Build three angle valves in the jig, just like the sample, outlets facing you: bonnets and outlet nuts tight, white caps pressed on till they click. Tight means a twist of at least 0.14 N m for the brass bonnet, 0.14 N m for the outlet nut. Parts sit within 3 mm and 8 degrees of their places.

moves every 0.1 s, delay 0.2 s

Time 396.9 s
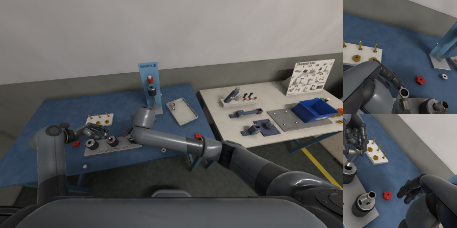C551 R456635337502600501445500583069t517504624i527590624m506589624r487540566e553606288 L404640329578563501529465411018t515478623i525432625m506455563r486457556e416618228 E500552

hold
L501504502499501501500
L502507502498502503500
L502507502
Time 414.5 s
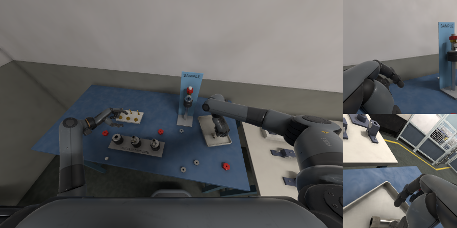C551 R575658340502600501534501406017t517523623i526569625m506544568r487542560e600574291 L432632348566573519474545415035t517489624i527419625m506456575r487460567e423621237 E500552

R509473488499547501500r500499503e525479475 L562500488522517512500e503500492
R509473496499548501500r500499502e521477477 L562501487520517512500e495498494
R508473502499547501500m500500501e519478475 L561503486519517513500
R507474507500547501500e517477475 L562504487518517513500
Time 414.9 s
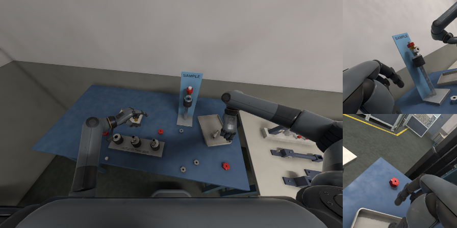C551 R579646332502600502469502405020t517521623i526571625m506544574r487541565e612566281 L459632346559576527444563446035t517489624i527419625m506456575r487460567e424621235 E500552

R508474510500548501500 L563504489517517512500
R509474513500548501500 L563506492516516512500
R508474515500547501500 L563508495516515512500
R507474517500547501500 L563509498514515512500
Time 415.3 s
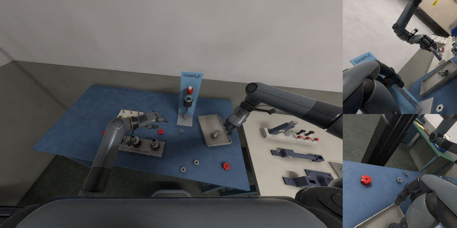C551 R582634334502600501414502448020t517521623i526571625m506544575r487540567e619556270 L486634341552578534422560481035t517489624i527419625m506456575r487460567e425622237 E500552

R507475517500547501500 L563510500513515511500e506497539
R508476517501547501500 L563512503512515511500e507494545
R508476518501547501500 L562514505510514510500e510490551
R508478516501544501500 L558514506509512508500e509484555
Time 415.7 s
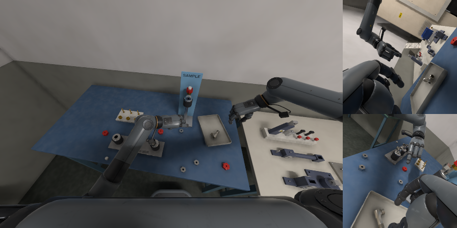C551 R586623341502600500401502517020t517521623i526571625m506544575r487540567e623544259 L514637340547579540412546513035t517489624i527419625m506456575r487460567e429622250 E500552

R508481514501541500500 L553514508508510508500e509478557
R507484512501538500500 L548514509507510507500e514474555
R507487510501535501500 L545513509506509506500e521473549
R508490509501534501500 L543512509506508506500e531475537
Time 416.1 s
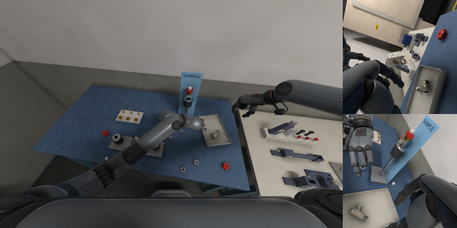C551 R590614347502600500433501574020t517521623i526571625m506544575r487540567e623533250 L540644343544579543411529536035t517489624i527419625m506456575r487460567e433615274 E500552

R512498503501532500500 L544512508506508506500
R516509496501529500500 L545512507505509506500
R516515492501522500500 L534514505504507504500e540479514
R513517491501514500500 L518515503502503502500e523485510
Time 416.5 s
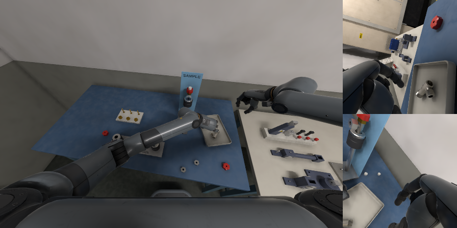C551 R594610351502600501478500598020t517521623i526571625m506544575r487540567e622529246 L560650346542579545415517550035t517489624i527419625m506456575r487460567e448604290 E500552

R507511494500507500500 L506510502501501501500e510492505
R501503498 L501503501500500500500e504497502
hold
hold
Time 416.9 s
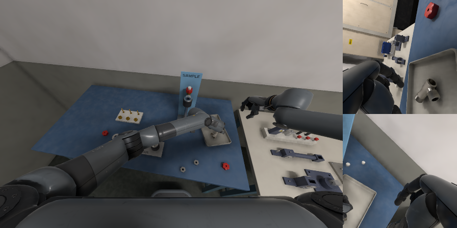C551 R599616348502600501501499600020t517521623i526571625m506544575r487540567e621528245 L570656348542579546419510557035t517489624i527419625m506456575r487460567e459597295 E500552

hold
hold
R501500500
R501500500 L500500501
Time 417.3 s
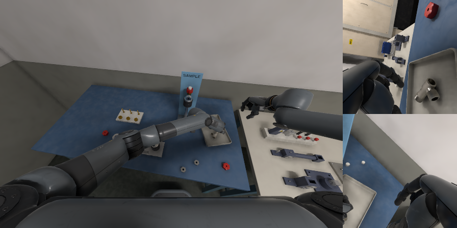C551 R600616347502600501502499600020t517521623i526571625m506544575r487540567e622528245 L570656348542579545418510557035t517489624i527419625m506456575r487460567e460597295 E500552

hold
hold
hold
L498503495
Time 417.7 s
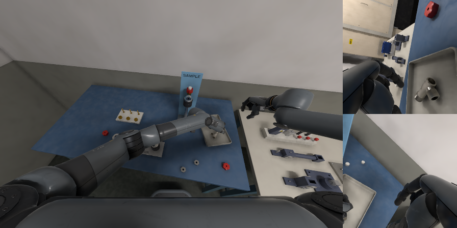C551 R600616347502600501502499600020t517521623i526571625m506544575r487540567e622528245 L570656348542579545418511557035t517489624i527419625m506456575r487460567e460597295 E500552

L496508491e492503500
L494512489e490501501
L494514489e492504498
L494517490e495506495
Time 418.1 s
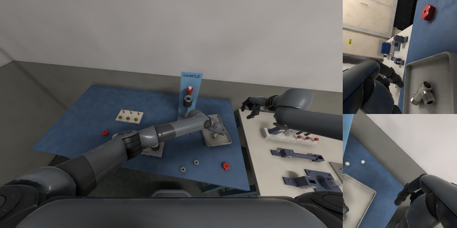C551 R600616347502600501502499600020t517521623i526571625m506544575r487540567e622528245 L569658345542579546418510557035t517489624i527419625m506456575r487460567e458598295 E500552

L496518492e498506495
L498515495
L499511498
hold
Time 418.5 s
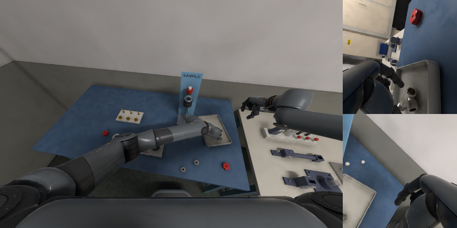C551 R600616347502600501502499600020t517521623i526571625m506544575r487540567e622528245 L567665342542579545418511557035t517489624i527419625m506456575r487460567e456600293 E500552

L500501500
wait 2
L500501500t500498500i500503500
Lt500492500i499508500
Lt500488500i499512500
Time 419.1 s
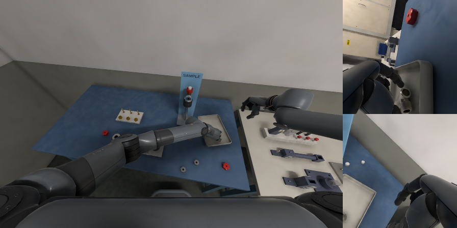C551 R600616347502600501502499600020t517521623i526571625m506544575r487540567e622528245 L567667341542579545418511557035t517489623i527419625m506456575r487460567e457600293 E500552

L500501500i499513500
Lt501490500i500507500
Lt501497499i500507498
Lt502486497i499517495m500500497r500500498
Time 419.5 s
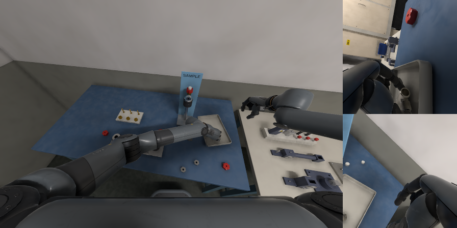C551 R600616347502600501502499600020t517521623i526571625m506544575r487540567e622528245 L567668341542579545418511557020t516480624i526430626m506456575r487460567e457600292 E500552

Lt502485496i499519493r500500497
Lt502487497i499514496m500500497
Lt502486497i499516496m500500497r500500497
L499499500t502485497i499515496m500500497r500500497
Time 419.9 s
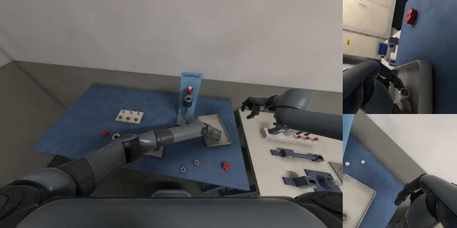C551 R600616347502600501502499600020t517521623i526571625m506544575r487540567e622528245 L567668341542579545418511557019t516479623i525432625m506456572r487460564e457600292 E500552

L499491500m500500497
R498501500 L498482500m500500497r500500497
R489505499500501500500 L487475499500500499500
R477510497500502500500 L472472498498500499500t503483497i498516495m500500497r500500497
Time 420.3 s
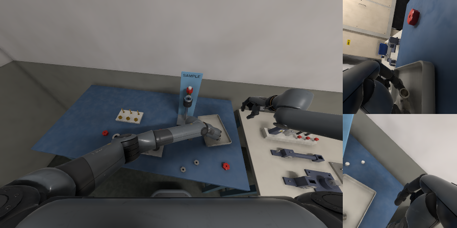C551 R600616347502600501502499600020t517521623i526571625m506544575r487540567e622528245 L567665341542579545418511557019t515480623i525432625m506456569r487460561e456600293 E500552

R465516495500502500500 L457469498497499498500t504480496i499519494m500500497r500499498
R456521493500503500500 L448467497496499497500t504476494i498522492r500499498
R449524492500503500500 L444467496495499497500t504474493i498525491m500499498r500499499
R446526493500503500500e502546522 L444467497495499497500t505471491i498528488r500499499
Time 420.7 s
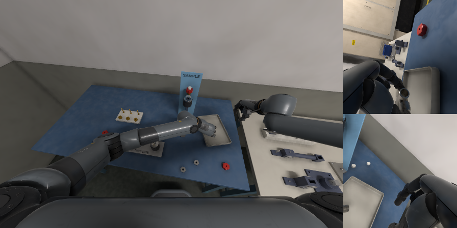C551 R589622346502600501504499600020t517521623i526571625m506544575r487540567e623533247 L553653340543579544418514555018t515479623i525432625m506456565r487459558e440601294 E500552

R445528492500503500500e497553524 L444468497495499497500t506468490i498531487r500499499
R444527493501503500500e491557525 L444469498495499497500r500499499
R444526492500503500500e485556526 L443470498493498496500t507469490r500499499
R443523491e478553527 L441471499491497495500t507471491i498529488
